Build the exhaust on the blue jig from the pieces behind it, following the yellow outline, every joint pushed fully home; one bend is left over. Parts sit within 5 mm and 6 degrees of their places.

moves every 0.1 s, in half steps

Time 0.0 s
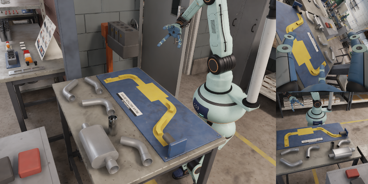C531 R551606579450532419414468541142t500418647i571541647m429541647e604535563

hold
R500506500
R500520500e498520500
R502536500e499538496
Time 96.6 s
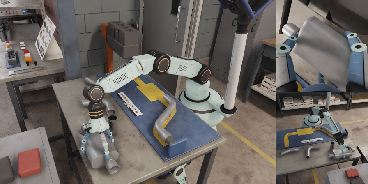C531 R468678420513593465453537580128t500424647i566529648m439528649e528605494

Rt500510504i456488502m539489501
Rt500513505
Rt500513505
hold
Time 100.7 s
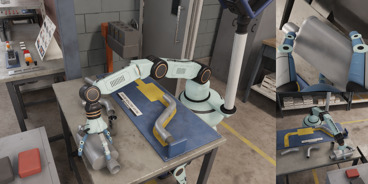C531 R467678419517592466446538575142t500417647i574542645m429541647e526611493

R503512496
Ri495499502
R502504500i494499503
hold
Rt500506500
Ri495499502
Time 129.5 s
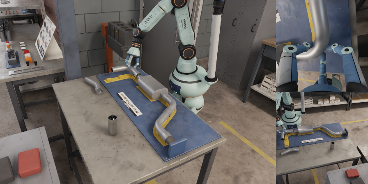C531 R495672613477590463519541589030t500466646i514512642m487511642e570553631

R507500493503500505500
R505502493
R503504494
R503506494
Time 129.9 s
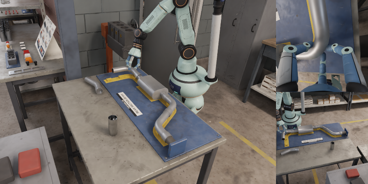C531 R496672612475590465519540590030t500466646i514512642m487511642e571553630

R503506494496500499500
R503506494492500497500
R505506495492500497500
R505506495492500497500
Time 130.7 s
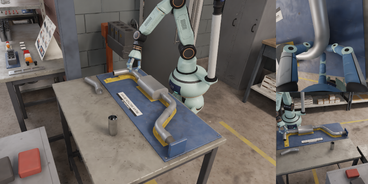C531 R498676609480588458521546586030t500466646i514512642m487511642e567554630

R505502491496500499500
R505500491498498498500
R505500491498498498500
R505502491496500497500
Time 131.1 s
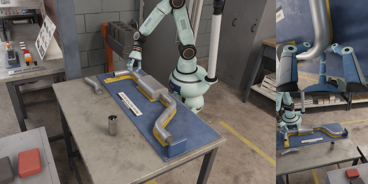C531 R499676607481588456521547585031t500466646i514512642m487511642e566554630

R505502491
hold
R502500498
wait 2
R503500496
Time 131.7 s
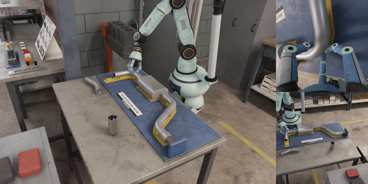C531 R500677606482588455522548585031t500466646i515512642m487511642e566554630

R503500492500498500500
R503500490
hold
R503500492
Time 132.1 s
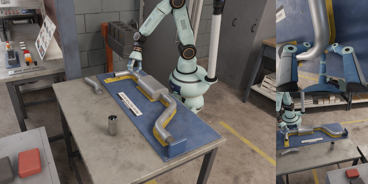C531 R500676605482588456522548585031t500466646i515512642m487511642e566554630

hold
hold
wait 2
R503502492
R506502489
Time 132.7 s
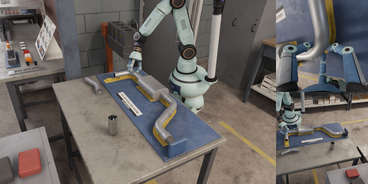C531 R500676604482588456522548585031t500466646i516512642m487512642e566554630

R506500489
hold
Ri497477493m498478495
R503500494
hold
R507502493498502500500
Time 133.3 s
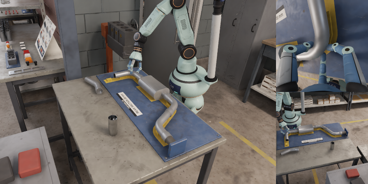C531 R500676604482588456522548585031t500467646i516512643m487512642e567554630

R512502490498504500500
R512502490498504500500
hold
hold
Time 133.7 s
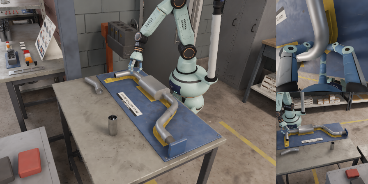C531 R501676603480588456525548584031t500467646i517511643m488512642e568554629

hold
R503502494i495478492m497477495
R500502498
R498502502
R497502504
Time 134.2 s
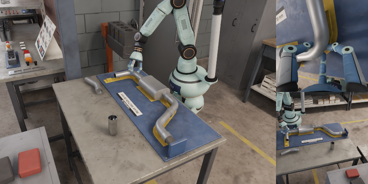C531 R501676604481588456524548584031t500466646i517511643m487512642e567554630

R497500504
hold
hold
R500498500
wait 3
R500500500500500500500t500530486i493485493m502484495
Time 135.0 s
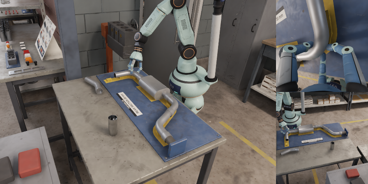C531 R501676604481588456524548584031t500466646i516511643m486511643e567554630

Rt500513496i498492498m502495499
Rt500499500i501500500m499500500
Rt500497500i503501500m497501500
Rt500496500i505502501m495502501
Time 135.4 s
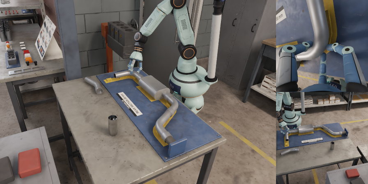C531 R501676604481588456524548585035t500463646i517512643m486513642e567554630

Rt500494500i513506502m485506503
Ri514506502m483506503
Rt500500501i510505502
Rt500504500m494502501
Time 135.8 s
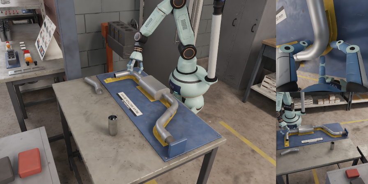C531 R501676604481588456524548584057t500458646i529517645m472518645e567554630

Rt500504500i502501501m497501501
Rt500502500
Ri501500501
hold
Rt500496500i504502500m496502500
R503482507t500484500i514508500m486508500
R510460512t500473500i524514500m477513500
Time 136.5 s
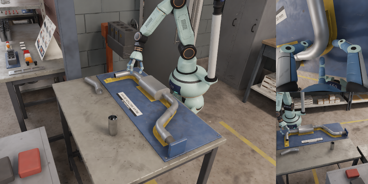C531 R501675604481588456524548584071t500456647i537521647m463522647e569554630

R525446494502496500500t500466500i530517500m470517500
R539440465502490498500t500474500i526515499m474515499
R545444442502480498500t500487500m484509499
R544452432504470499500t500493499
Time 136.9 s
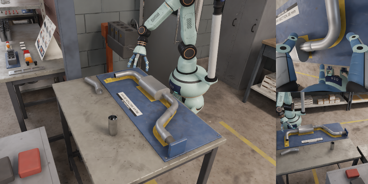C531 R508663598485588456518547587142t500421647i570540647m430540647e583550630

R543458427505464497500t500495499
R541462427505462497500t500498500
R539466427505464497500
R541470425505464497500
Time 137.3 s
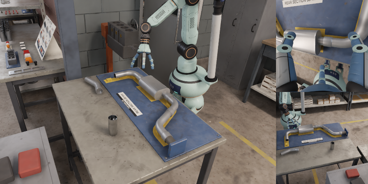C531 R518654583498590457494543590142t500418647i571541646m429541646e588549631

R543474425505462497500
R544480424503462496500
R544494424503464496500
R544508424505464497500
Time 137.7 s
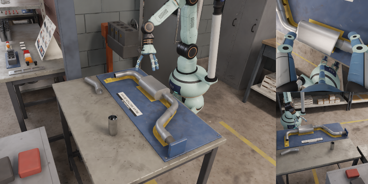C531 R528650567510592462470539587142t500418647i571541646m429541647e585550631

R540532431503468496500
R539556439502472498500
R531564456500482498500
R523558469498490498500
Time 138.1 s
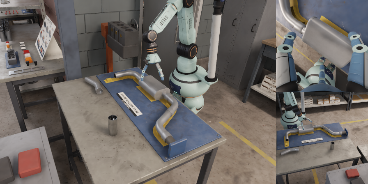C531 R535659555518593468454537581142t500418647i571541646m429541647e576552623

R511538483
R503514494
hold
hold
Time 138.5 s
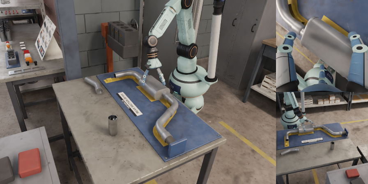C531 R538665552520592468452538579142t500418647i571541646m429541647e574553620

R503512496
R503526490
R506532489
R508534489500500502500
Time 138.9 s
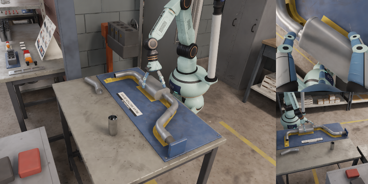C531 R538670550520592468453538579142t500418647i571541646m429541647e571555618

R506532489
R505528491
R505522493
R505518495i498500501
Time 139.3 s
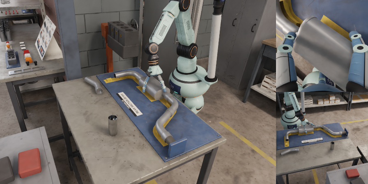C531 R539676548519593467452538579142t500418647i574541645m429541647e569556615

R505512497i496499502
hold
Ri493499503
Ri492499503m502500501
Rt500505500i493499503
Ri495499502
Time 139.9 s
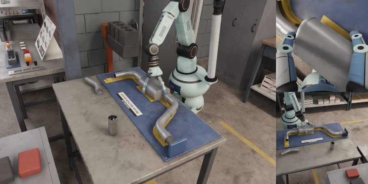C531 R540677548519593468452537579142t500419647i575542645m427542646e568557614

Ri496499502
Rt500504500m502499501
hold
Rt500504500
hold
Rt500504501
hold
Rt500505502i487494505m511494504
